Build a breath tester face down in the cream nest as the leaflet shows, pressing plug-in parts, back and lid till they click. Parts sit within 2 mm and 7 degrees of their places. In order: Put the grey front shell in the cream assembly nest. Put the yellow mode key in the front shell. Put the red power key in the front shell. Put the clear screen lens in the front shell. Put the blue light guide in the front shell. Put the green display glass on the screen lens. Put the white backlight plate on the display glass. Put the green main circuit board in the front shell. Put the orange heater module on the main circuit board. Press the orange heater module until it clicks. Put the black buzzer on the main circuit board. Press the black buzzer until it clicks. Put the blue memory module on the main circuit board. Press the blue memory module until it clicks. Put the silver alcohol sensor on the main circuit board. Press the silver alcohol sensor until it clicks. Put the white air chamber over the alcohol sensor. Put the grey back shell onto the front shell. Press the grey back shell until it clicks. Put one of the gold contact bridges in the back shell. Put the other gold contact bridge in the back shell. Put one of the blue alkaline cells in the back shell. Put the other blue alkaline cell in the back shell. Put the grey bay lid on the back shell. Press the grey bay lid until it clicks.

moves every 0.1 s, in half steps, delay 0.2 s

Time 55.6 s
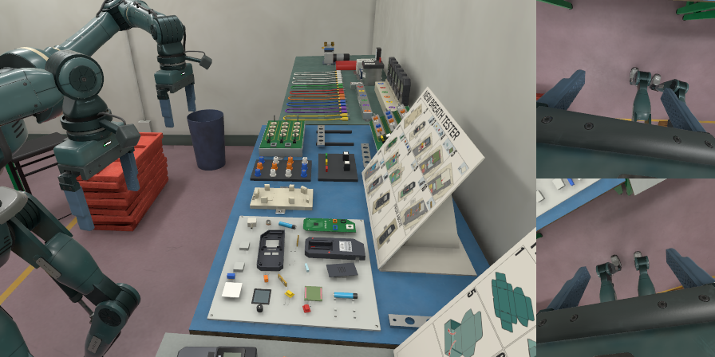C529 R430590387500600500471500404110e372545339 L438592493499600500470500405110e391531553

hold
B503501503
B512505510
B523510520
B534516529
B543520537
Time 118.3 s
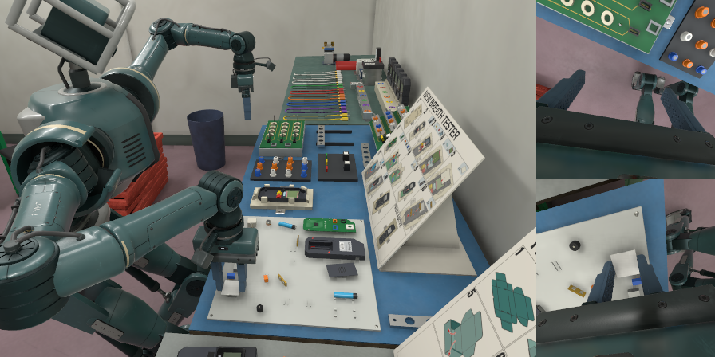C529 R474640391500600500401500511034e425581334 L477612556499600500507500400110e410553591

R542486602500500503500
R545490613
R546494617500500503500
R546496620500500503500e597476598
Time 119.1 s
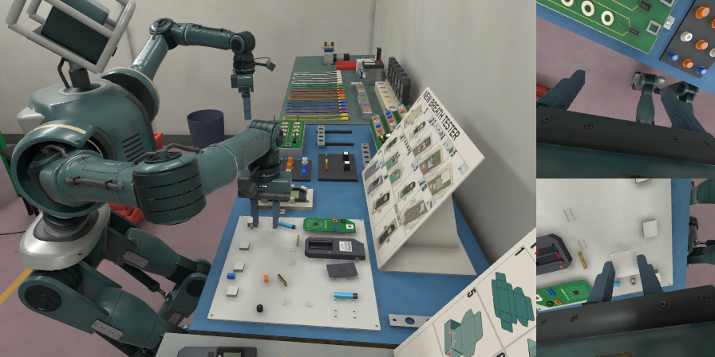C529 R492635435496600499401496511034e463569364 L477612556499600500507500400110e410553591

R544502609
R541504601501500501500
R537506585
R531508568
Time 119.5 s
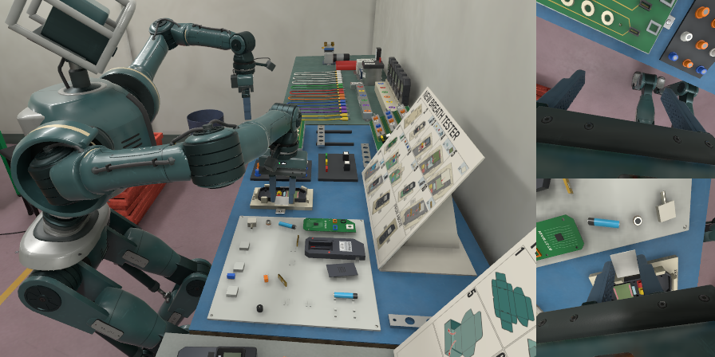C529 R501635461494600500401494511034e474570388 L477612556499600500507500400110e410553591

R521512547
R514516528503500500500
R508512511
R504508501
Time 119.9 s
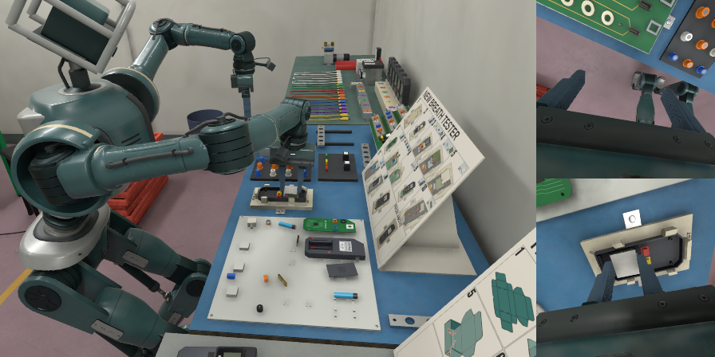C529 R506638474494600500401494511034e477573405 L477612556499600500507500400110e410553591

hold
hold
hold
R500504500
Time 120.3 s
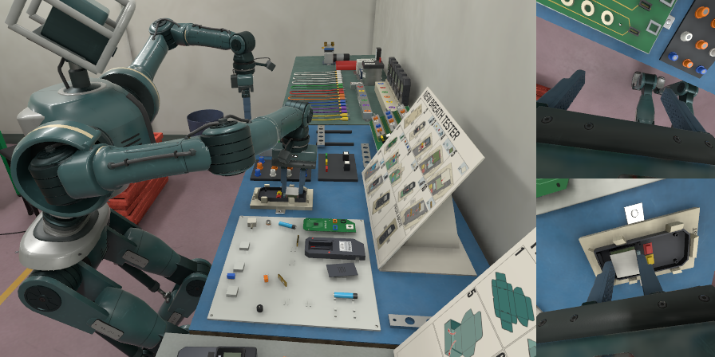C529 R507639475493600501401493511034e478575407 L477612556499600500507500400110e410553591

R499508499
R499510499500500503500
R501508499
R500506500
R500504500
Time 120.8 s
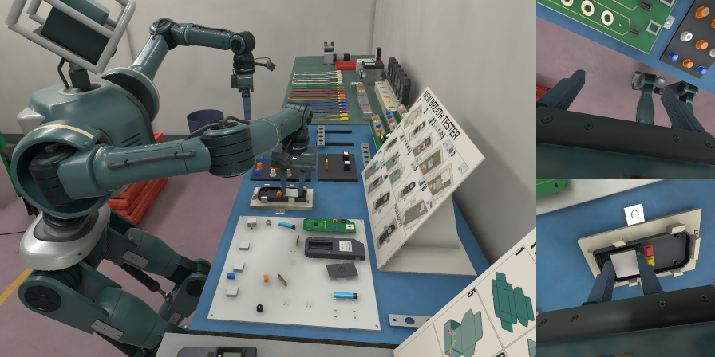C529 R507641475493600501401493511034e478575407 L477612556499600500507500400110e410553591

hold
R500502500
hold
hold
R500500500500500500505
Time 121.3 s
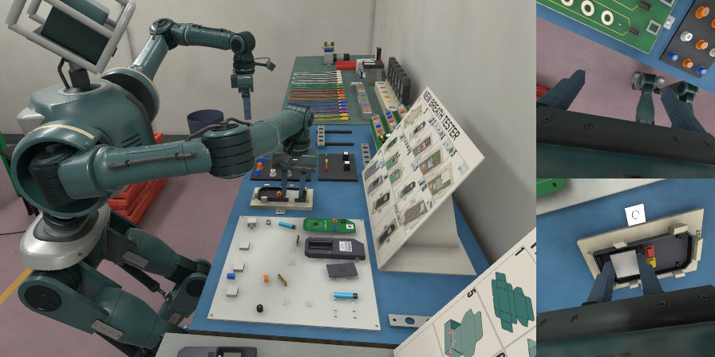C529 R507641475492600501401492511034e478576407 L477612556499600500507500400110e410553591

hold
hold
R500494500
R500488500
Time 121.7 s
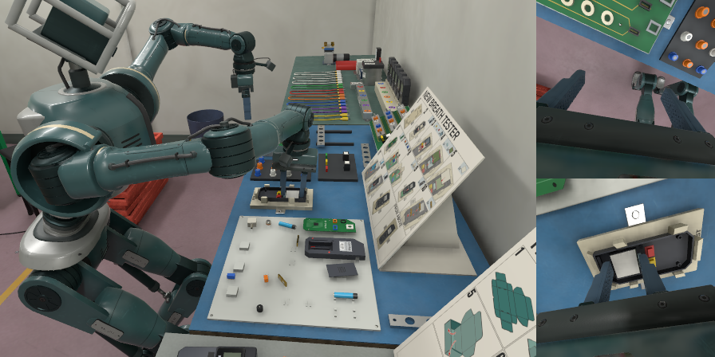C529 R507641475492600501401492511039e478576407 L477612556499600500507500400110e410553591

R499484496
R499484493
hold
hold
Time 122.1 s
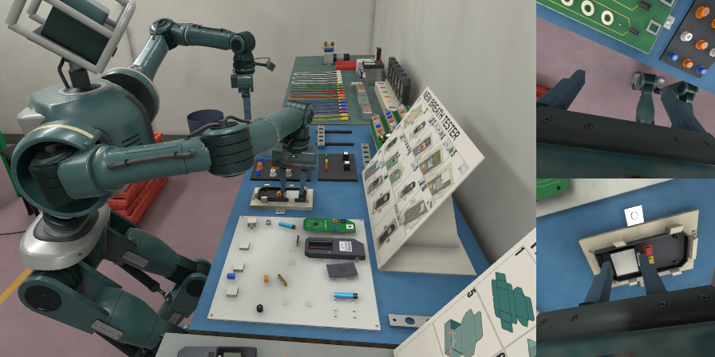C529 R507639474492600501401492511039e478575407 L477612556499600500507500400110e410553591

R500500500
hold
R501498499500500500480
R510494487
R518488473500500497500
R530488453e496484470
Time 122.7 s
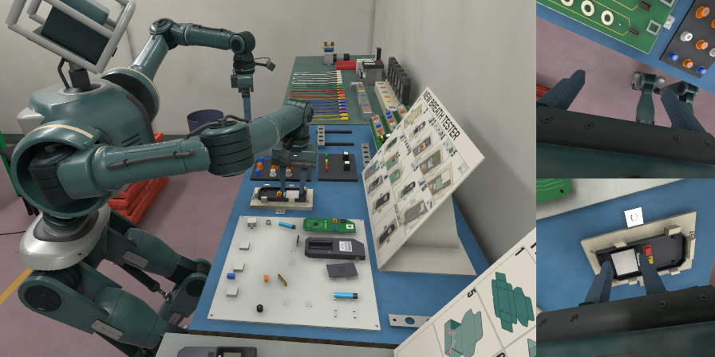C529 R507638474492600501401492511036e478574406 L477612556499600500507500400110e410553591

R540492438499500496500e496488465
R551494424499500496500
R557498415499500496500
R555500417499500496500
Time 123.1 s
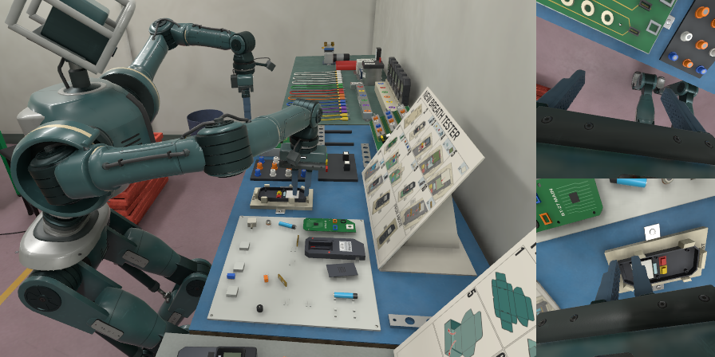C529 R513636464495600501401495511019e477572400 L477612556499600500507500400110e410553591

R550502425499500496500
R541504439499500496500
R533508451
R521512468
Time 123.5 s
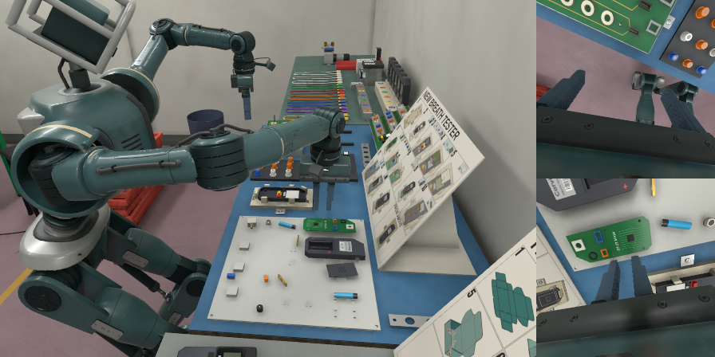C529 R525635447498600500401498511019e476573391 L477612556499600500507500400110e410553591

R514514480500500497500
R506510492
hold
hold
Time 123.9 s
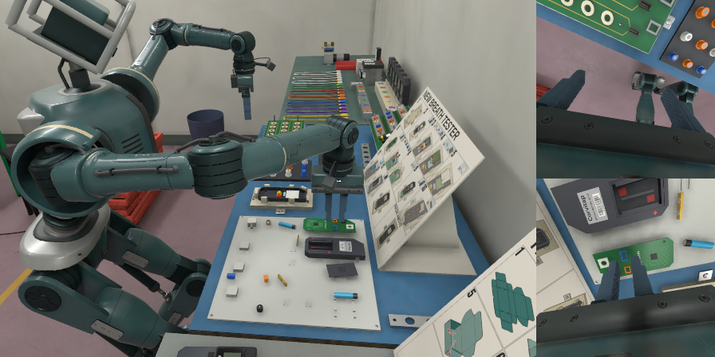C529 R531638439499600500401499511019e475575388 L477612556499600500507500400110e410553591

hold
R500510503
R499518504
R499518504
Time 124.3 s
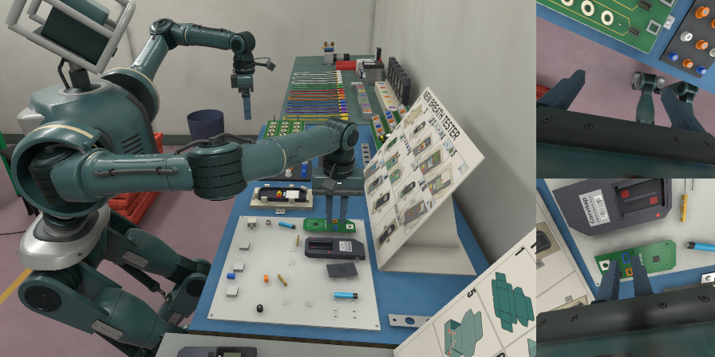C529 R531638439500600500401500511019e475575388 L477612556499600500507500400110e410553591

R499512501
R500508500
R500506500
hold
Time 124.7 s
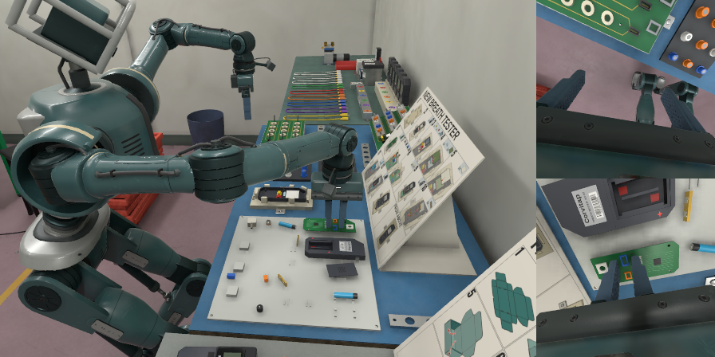C529 R531642439500600500401500511019e475577388 L477612556499600500507500400110e410553591

hold
R500500500
hold
R500500500500500500489
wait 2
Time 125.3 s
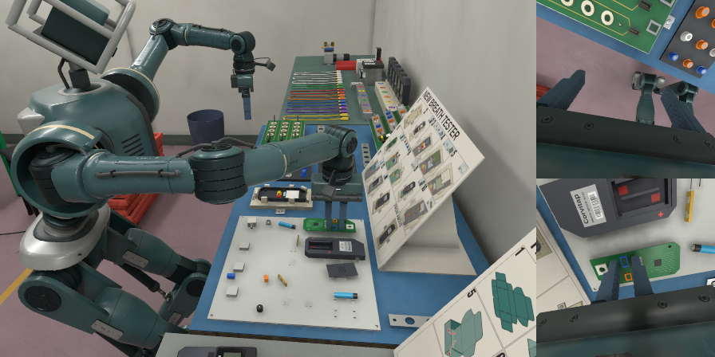C529 R531642439500600500401500511018e476577388 L477612556499600500507500400110e410553591

hold
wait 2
R499482501
R494466508
R476464530
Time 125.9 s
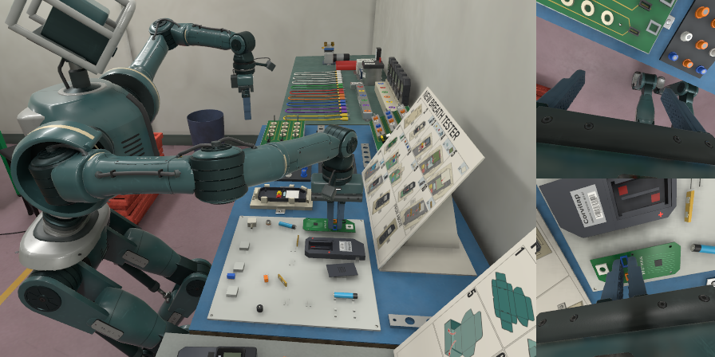C529 R531642439500600500401500511009e476577388 L477612556499600500507500400110e410553591

R456472555
R440482576
R432490588
R433496586e506486540
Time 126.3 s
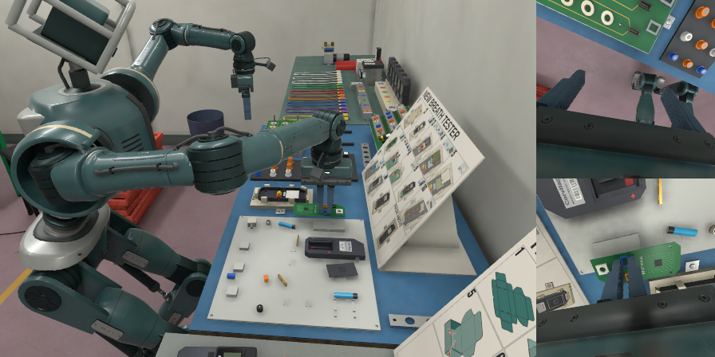C529 R524635448500600500401500511009e475573389 L477612556499600500507500400110e410553591

R439502580e504484544
R448504566e504490541
R457506554e504502533
R470512538e504506527
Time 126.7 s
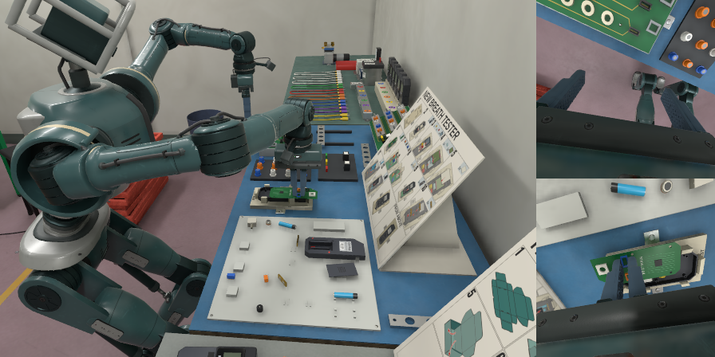C529 R509635466500600500401500511009e476570398 L477612556499600500507500400110e410553591

R482518524
R493514510
R499508501
hold
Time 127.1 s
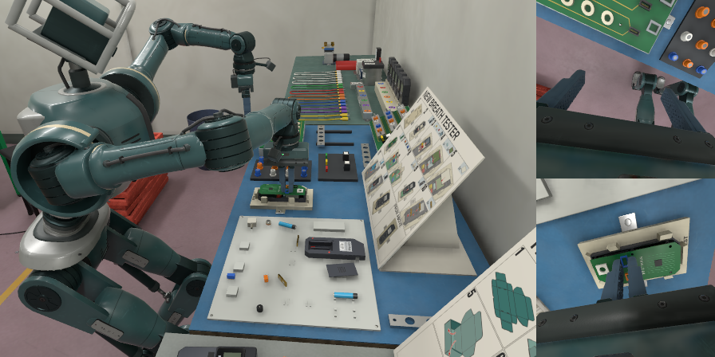C529 R503638473500600500401500511009e477571403 L477612556499600500507500400110e410553591

hold
R500500500
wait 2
R500504500
R501506499
R501508499501500501500
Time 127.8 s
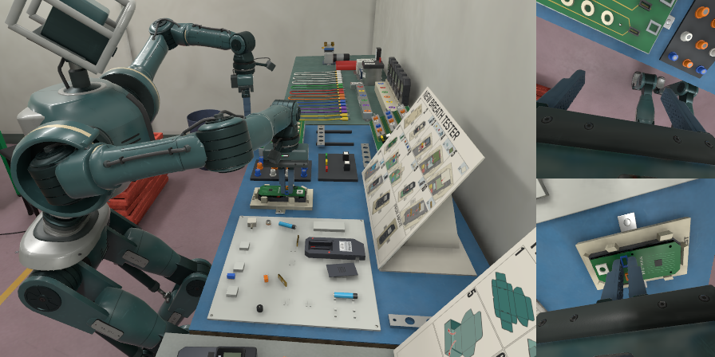C529 R504638473500600500401500511009e477571403 L477612556499600500507500400110e410553591

R500506500
R500504500
R500504500
hold
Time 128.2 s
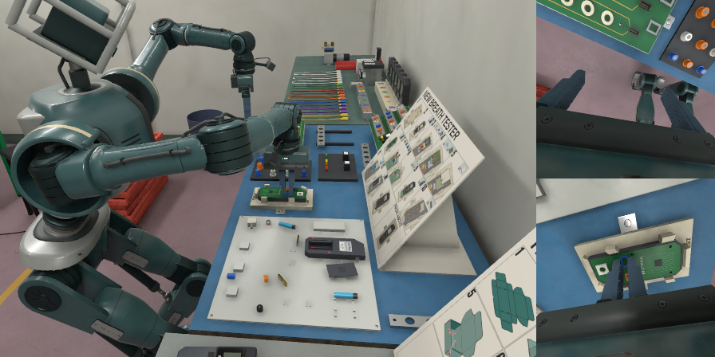C529 R504640473499600501401499511009e477572403 L477612556499600500507500400110e410553591

hold
hold
R500500500500500500506
hold
hold
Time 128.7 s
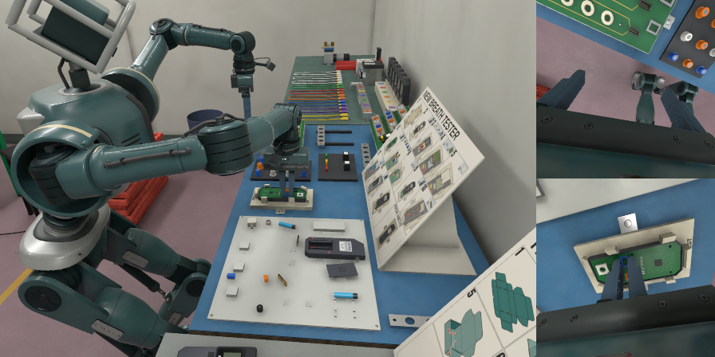C529 R504640473499600501401499511009e477572403 L477612556499600500507500400110e410553591

hold
R500496500
R500490500
R500486500
R500484500
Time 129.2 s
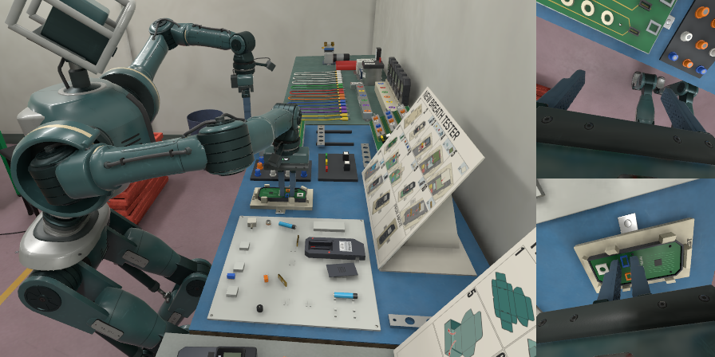C529 R504640473499600501401499511015e477572403 L477612556499600500507500400110e410553591

R500488500
R500494500
hold
hold
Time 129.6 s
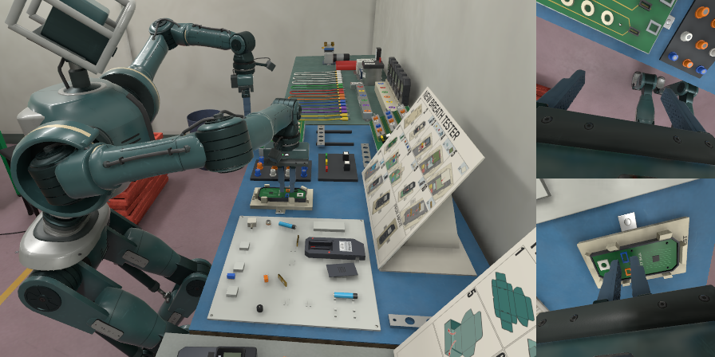C529 R504637473499600501401499511015e477571403 L477612556499600500507500400110e410553591

R497496486500498500503
R493490467500494500500
R492490446500492500500
R489492429499492499500
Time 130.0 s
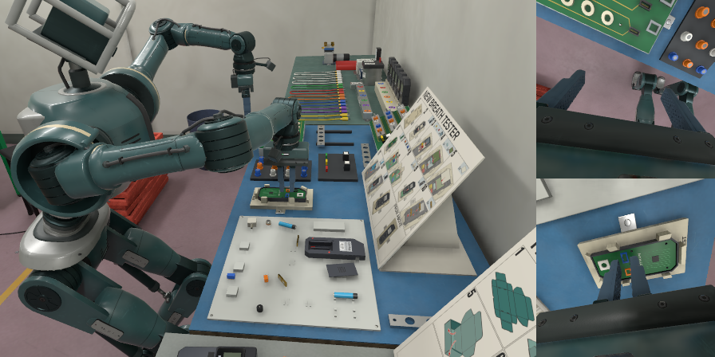C529 R503636472499600501401499511017e477570402 L477612556499600500507500400110e410553591

R486496412500492500500
R482496400499490501500
R482496391499488501500
R482498388500488500500e454498402
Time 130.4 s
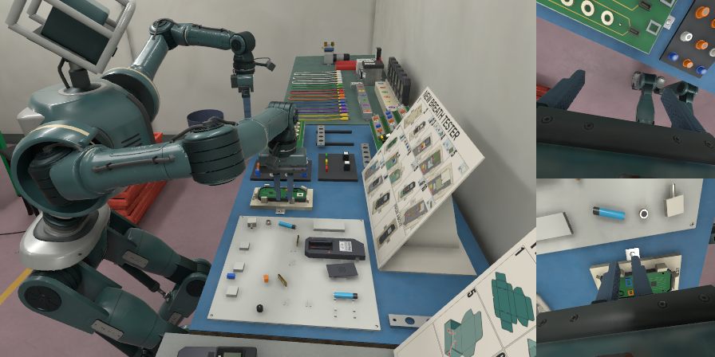C529 R501635457500600501400500504018e474569387 L477612556499600500507500400110e410553591

R480502387500490500500e445500405
R479502388499490501500
R482502391499490501500
R483504395499490501500
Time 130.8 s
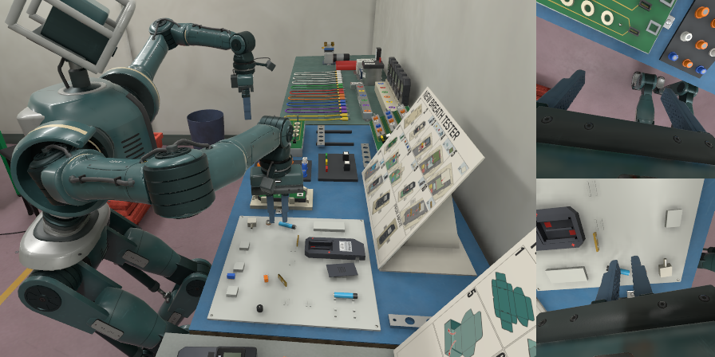C529 R497634432500600501400500496018e463569365 L477612556499600500507500400110e410553591

R483506404499490501500
R486506418500490500500
R489506432500492500500
R492508446497494500500
